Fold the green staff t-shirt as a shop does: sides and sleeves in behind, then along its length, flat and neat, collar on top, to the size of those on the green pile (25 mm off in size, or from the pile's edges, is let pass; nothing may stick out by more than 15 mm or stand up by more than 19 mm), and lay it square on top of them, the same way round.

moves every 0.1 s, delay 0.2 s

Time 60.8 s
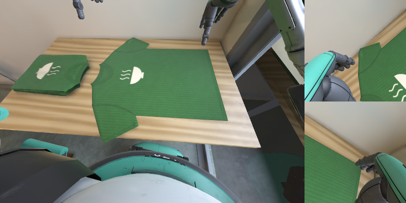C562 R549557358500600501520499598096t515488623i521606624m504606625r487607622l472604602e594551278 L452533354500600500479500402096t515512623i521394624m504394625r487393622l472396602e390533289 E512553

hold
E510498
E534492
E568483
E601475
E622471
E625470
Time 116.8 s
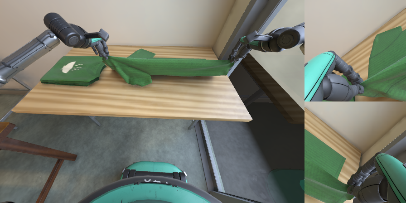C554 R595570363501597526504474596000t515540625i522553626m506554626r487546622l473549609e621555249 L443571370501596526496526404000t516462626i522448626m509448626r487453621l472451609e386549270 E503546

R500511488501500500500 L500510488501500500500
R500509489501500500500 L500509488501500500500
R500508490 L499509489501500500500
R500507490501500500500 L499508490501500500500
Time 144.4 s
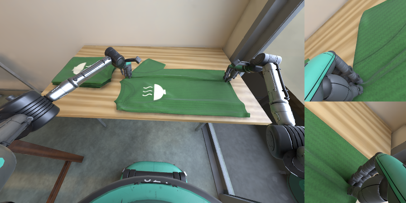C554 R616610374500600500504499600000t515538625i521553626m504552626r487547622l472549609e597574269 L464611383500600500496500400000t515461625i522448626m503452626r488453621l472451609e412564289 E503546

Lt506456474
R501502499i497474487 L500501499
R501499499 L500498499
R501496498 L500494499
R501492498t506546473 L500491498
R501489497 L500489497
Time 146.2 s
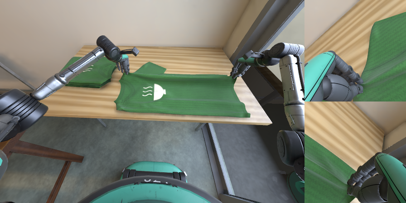C554 R616596365501600500504500600000t515539625i522553626m504553626r487547622l472549609e603574262 L463596374500600500496500400000t515461625i521448626m504451626r488453621l472451609e405560285 E503546

R499486485 L499486483
R499486484 L499486483
R499485483 L499485483e489493494
R499485483 L499485484
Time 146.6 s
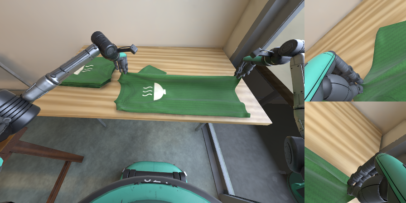C554 R616590360501600500504500600000t515539625i522553626m504553626r487547622l472549609e605574258 L462591368500600500496500400000t515461625i521448626m504451626r488453621l472451609e401559283 E503546

R500484484 L499484484
R500484484 L499484484
R499484484 L499483483
R499483483 L499483483
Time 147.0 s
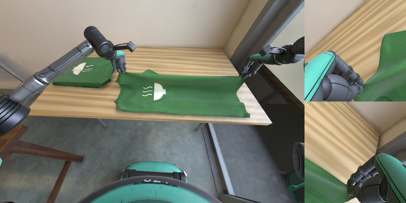C554 R616584353501600500504500600000t515539625i522553626m504553626r487547622l472549609e608574254 L462585362500600500496500400000t515461625i521448626m504451626r488453621l472451609e398556281 E503546

R499482483 L499483483
R499483482 L500484482
R500483483 L499483482
R500483483 L499483483
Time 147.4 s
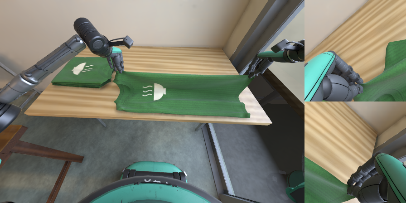C554 R615577346500600500504500600000t515539625i522553626m504553626r487547622l472549609e610574250 L462578355500600500496500400000t515461625i521448626m504451626r488453621l472451609e395554279 E503546

R499483482 L499483483
R499484482 L499484482
R499484482 L500483482
R500484483 L499484482
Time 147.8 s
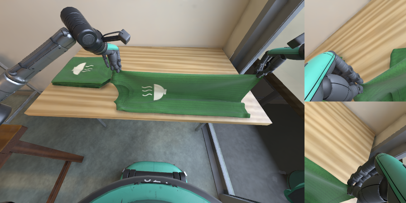C554 R615571339500600500504500600000t515539625i522553626m504553626r487547622l472549609e612573247 L461571347500600500496500400000t515461625i521448626m504451626r488453621l472451609e392552278 E503546

R499485484 L499485484
R499491490 L500490490
R500496496 L500496496
hold
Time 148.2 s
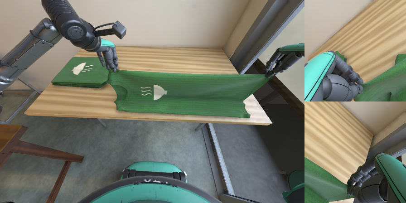C554 R615565332500600500504500600000t515539625i522553626m504553626r487547622l472549609e613572245 L461565341500600500496500400000t515461625i521448626m504451626r488453621l472451609e391550277 E503546

hold
hold
hold
R500499499
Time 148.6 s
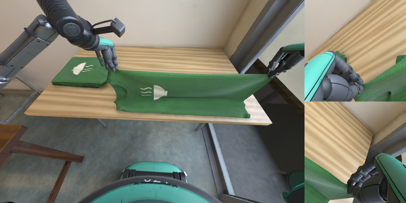C554 R615564332500600500504500600000t515539625i522553626m504553626r487547622l472549609e613572245 L461565340500600500496500400000t515461625i521448626m504451626r488453621l472451609e391550277 E503546

hold
hold
hold
hold
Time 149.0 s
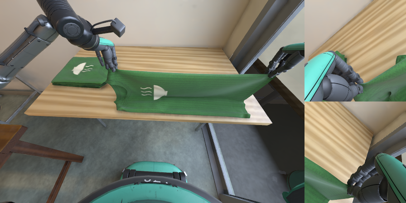C554 R615564332500600500504500600000t515539625i522553626m504553626r487547622l472549609e613572245 L461565340500600500496500400000t515461625i521448626m504451626r488453621l472451609e391550277 E503546

hold
R500499500
hold
hold
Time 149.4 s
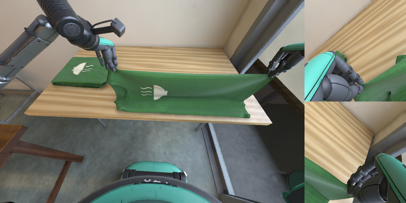C554 R615564332500600500504500600000t515539625i522553626m504553626r487547622l472549609e613572245 L461565340500600500496500400000t515461625i521448626m504451626r488453621l472451609e391550277 E503546

hold
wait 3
R500499498 L500499498
R500494493 L500494493
R500488487e506494492 L499488487e495492497
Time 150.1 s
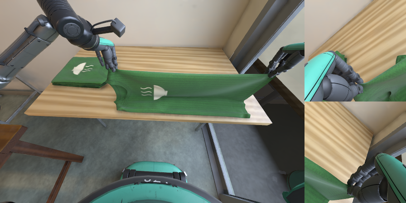C554 R615564331500600500504500600000t515539625i522553626m504553626r487547622l472549609e613572245 L461565340500600500496500400000t515461625i521448626m504451626r488453621l472451609e391550277 E503546

R499485483e511489487 L499485484
R499485482e513486484 L499485483
R499487484e512487485 L500486483499500499500
R500487485e508490489 L499486485
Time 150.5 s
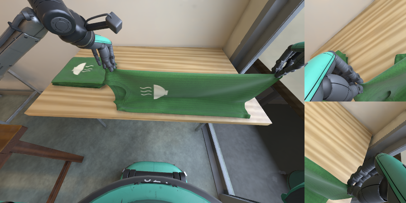C554 R614559326500600500504500600000t515539625i522553626m504553626r487547622l472549609e617569241 L461560334500600500496500400000t515461625i521448626m504451626r488453621l472451609e389547276 E503546

R500488486e507491489 L499487486498500500500
R499488486e507489488 L499488486
R499488486e508488487 L500488486
R500489487e507489488 L500488487499500500500
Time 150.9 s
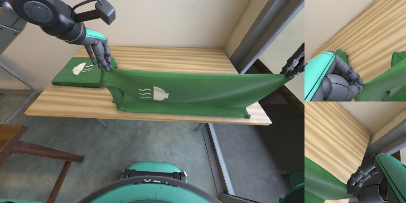C554 R614554320500600500504500600000t515539625i522553626m504553626r487547622l472549609e620565236 L460555328500600498496498400000t515461625i521448626m504451626r488453621l472451609e388545276 E503546

R500490488e505493492 L500490488
R500491489e502497495 L499491490e497491498
R499492490e501498496 L499492490499500500500e495489497
R499493491e502496495 L499492491e496489497
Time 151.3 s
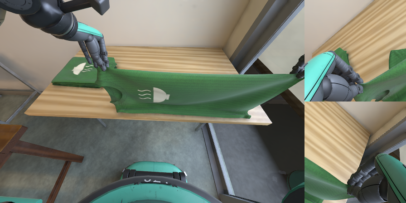C554 R614550315500600500504500600000t515539625i522553626m504553626r487547622l472549609e622562232 L460551323500600497496497400000t515461625i521448626m504451626r488453621l472451609e388543275 E503546

R500496494 L500495494e498494499
L500498498
hold
hold
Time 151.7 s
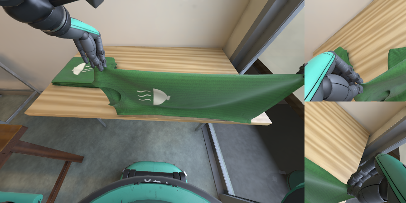C554 R614549312500600500504500600000t515539625i522553626m504553626r487547622l472549609e622561231 L460549321500600497496497400000t515461625i521448626m504451626r488453621l472451609e387540275 E503546

hold
hold
hold
hold
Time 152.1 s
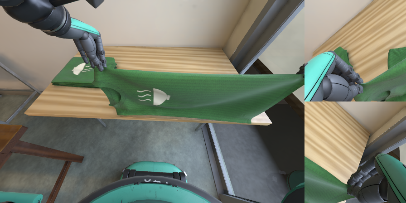C554 R614549312500600500504500600000t515539625i522553626m504553626r487547622l472549609e622561231 L460549321500600497496497400000t515461625i521448626m504451626r488453621l472451609e387540275 E503546

hold
hold
hold
hold
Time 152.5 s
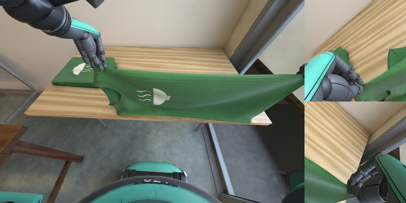C554 R614549312500600500504500600000t515539625i522553626m504553626r487547622l472549609e622561231 L460549321500600497496497400000t515461625i521448626m504451626r488453621l472451609e387540275 E503546

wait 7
R500498500 L500498500
R500496500 L500496499e498494499
R500495500 L500494499e496491498
R500495500 L499493499e498491499
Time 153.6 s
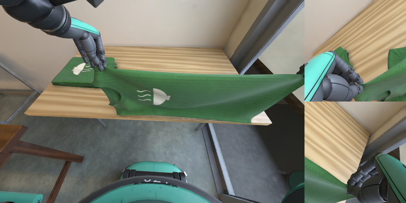C554 R614548312500600500504500600000t515539625i522553626m504553626r487547622l472549609e623560231 L460548321500600497496497400000t515461625i521448626m504451626r488453621l472451609e387539275 E503546

R500494500 L499493499501500500500
R500494500 L500493499
R500494499 L500493499
R500495499 L500493499
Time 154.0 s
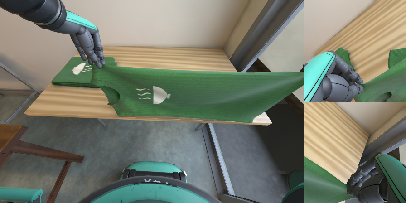C554 R614546312500600500504500600000t515539625i522553626m504553626r487547622l472549609e623558231 L460546321500600497496497400000t515461625i521448626m504451626r488453621l472451609e386536275 E503546

R500495500 L500495499
R500496500 L500496500501500500500
L500497500
hold
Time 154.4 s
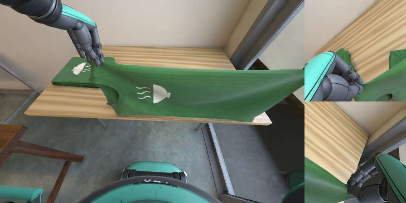C554 R614544312500600500504500600000t515539625i522553626m504553626r487547622l472549609e624557232 L460544320500600498496498400000t515461625i521448626m504451626r488453621l472451609e387536275 E503546

hold
hold
R500500501 L500501502
R500501503 L500502504
R500503505 L500503505
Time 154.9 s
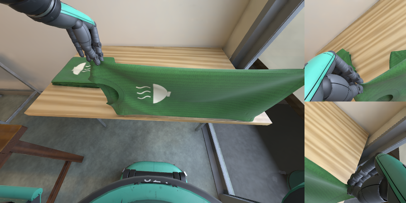C554 R614544312500600500504500600000t515539625i522553626m504553626r487547622l472549609e624557232 L460543321500600498496498400000t515461625i521448626m504451626r488453621l472451609e387536276 E503546

R500503506 L500504506
R500504507 L500505507
R501504507 L500505508
R501506508 L500506509
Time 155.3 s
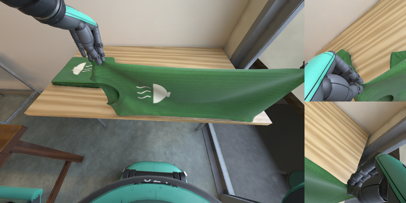C554 R614545315500600500504500600000t515539625i522553626m504553626r487547622l472549609e624556232 L460545323500600498496498400000t515461625i521448626m504451626r488453621l472451609e387537276 E503546

R500506509 L500507509
R500507509 L500508510
R500508510 L500509511
R501510511 L500510512
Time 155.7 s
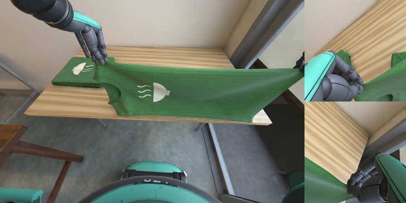C554 R614548318500600500504500600000t515539625i522553626m504553626r487547622l472549609e625555232 L460548327500600498496498400000t515461625i521448626m504451626r488453621l472451609e388538276 E503546

R501511513 L500511513500500500500
R501512513 L501512514499500500500
R501512513 L501513514
R501512514 L500513514499500500500
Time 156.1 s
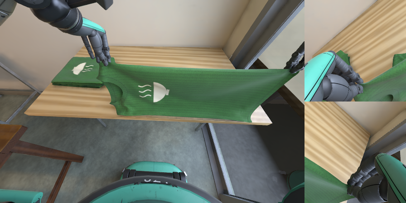C554 R614553323500600499504501600000t515539625i522553626m504553626r487547622l472549609e625554233 L461553332500600497496497400000t515461625i521448626m504451626r488453621l472451609e388540277 E503546

R501512514 L500513514
R500513514 L500514514
R500513514 L500514514500500500500
R501513514 L500513515499500500500
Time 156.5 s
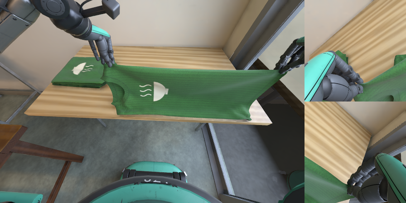C554 R615558329500600499504501600000t515539625i522553626m504553626r487547622l472549609e625553234 L461558338500600496496496400000t515461625i521448626m504451626r488453621l472451609e390542278 E503546

R501513514 L501513515
R501513514500500500500 L501514514
R501512514 L500513514500500500500
R500512514500500500500 L500512514499500500500
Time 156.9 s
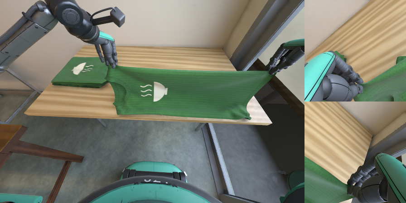C554 R615564335500600499504501600000t515539625i522553626m504553626r487547622l472549609e625552236 L461564344500600495496495400000t515461625i521448626m504451626r488453621l472451609e392545279 E503546

R500512514499500500500 L500513513
R500512513 L500513513
R501512513 L501513513500500500500
R501512512500500500500 L501512512
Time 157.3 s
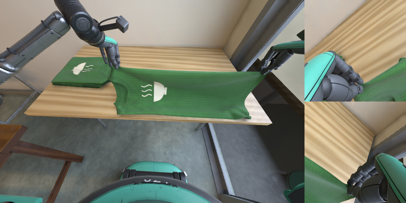C554 R615569341500600498504502600000t515539625i522553626m504553626r487547622l472549609e624554241 L461569350500600494496494400000t515461625i521448626m504451626r488453621l472451609e394547281 E503546

R501511512499500500500 L500511512499500500500
R501511511 L500510511
R500510511 L501510511
R500510510499500500500 L500510510
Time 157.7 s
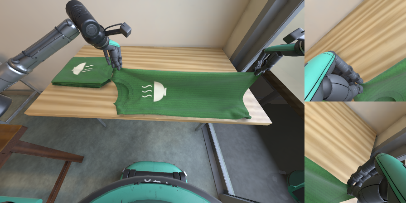C554 R615574346500600497504503600000t515539625i522553626m504553626r487547622l472549609e622556245 L462574355500600492495492400000t515461625i521448626m504451626r488453621l472451609e396548283 E503546

R500509510 L500509509500500500500
R500508509 L500508508
R500507508 L500508508499500500500
R501507506499500500500 L500507507
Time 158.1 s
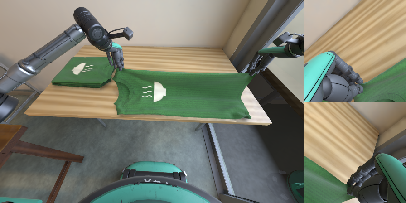C554 R615578350500600496504504600000t515539625i522553626m504553626r487547622l472549609e620558249 L462578359500600492495492400000t515461625i521448626m504451626r488453621l472451609e398550284 E503546

R501505506 L500506506
hold
R500501501
hold
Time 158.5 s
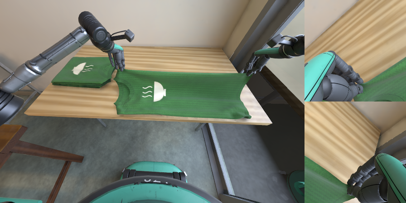C554 R615580352500600495504505600000t515539625i522553626m504553626r487547622l472549609e618559252 L462581361500600491495491401000t515461625i521448626m504451626r488453621l472451609e399551285 E503546

hold
hold
hold
hold
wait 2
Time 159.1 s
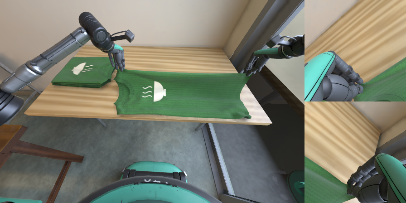C554 R616580352500600495504505600000t515539625i522553626m504553626r487547622l472549609e618559252 L462581361500600491495491400000t515461625i521448626m504451626r488453621l472451609e399551285 E503546

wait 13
R500501502 L500502502
R500503504 L500504505
R500505507 L500505507499500500500
R500506508499500500500 L500506508
R500507508 L500506508
R500508509 L500508508
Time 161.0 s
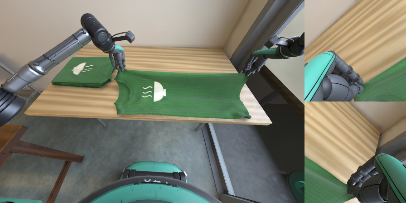C554 R616582354500600495504505600000t515539625i522553626m504553626r487547622l472549609e617560254 L462582363500600490495490401000t515461625i521448626m504451626r488453621l472451609e400551286 E503546

R501508510 L500508509499500500500
R500509510 L500509510
R501509510499500500500 L501509511
R501510511 L501510511499500500500
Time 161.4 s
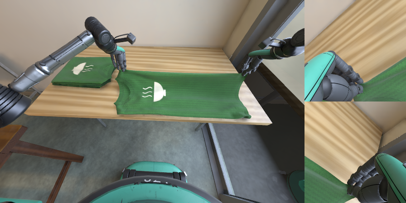C554 R616585358500600494504506600000t515539625i522553626m504553626r487547622l472549609e615561257 L462586367500599489495489401000t515461625i521448626m504451626r488453621l472451609e403552287 E503546

R501510511 L500511512
R500511512 L500511512
R500511511 L500511512499500501500
R500511512499500500500 L501511511
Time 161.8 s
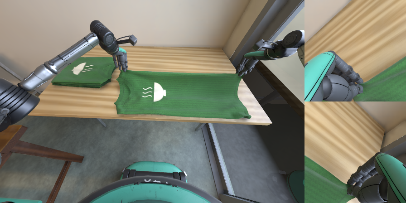C554 R616589363499600493504507600000t515539625i522553626m504553626r487547622l472549609e612562262 L462590372500599488495488401000t515461625i521448626m504451626r488453621l472451609e406553289 E503546

R501512511 L500511511
R501512512 L500512511499500500500
R501512511 L500512511
R500511511500500499500 L501511511
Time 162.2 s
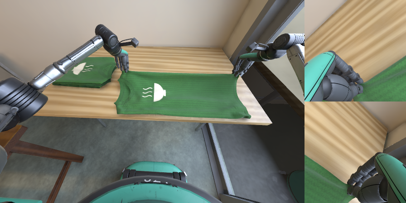C554 R616594368499600491504509600000t515539625i522553626m504553626r487547622l472549609e608562266 L463595377499599487495487401000t515461625i521448626m504451626r488453621l472451609e410554291 E503546

R500511510 L500511511500500500500
R500511510 L500511510499500500500
R501511510499500500500 L500511509
R501511509 L501511509
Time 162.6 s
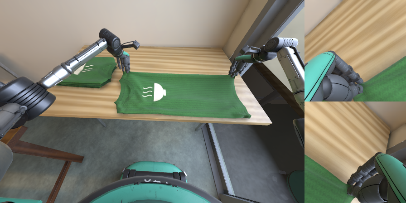C554 R616599372500600491504509600000t515539625i522553626m504553626r487547622l472549609e605562271 L463600381499599485495485401000t515461625i521448626m504451626r488453621l472451609e415555293 E503546

R500509508 L500511508499500500500
R500509507 L500510507
R500509507 L500508507
R501508506 L500507506
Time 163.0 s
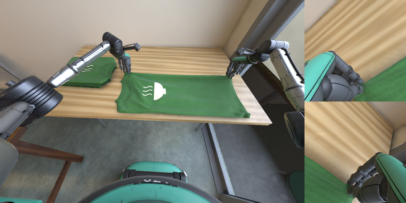C554 R617604376500599490504510599000t515539625i522553626m504553626r487547622l472549609e601561275 L463604385499599483495483402000t515461625i521448626m504451626r488453621l472451609e419556295 E503546

R500506505 L500506506500500500500
R500505504 L500506504
R500503503 L500503502
R500501501
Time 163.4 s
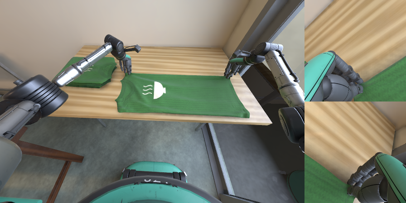C554 R617607378500599490504510599000t515539625i522553626m504553626r487547622l472549609e599560277 L463608387500599483495483402000t515461625i521448626m504451626r488453621l472451609e422556296 E503546

hold
L500500500
hold
hold
hold
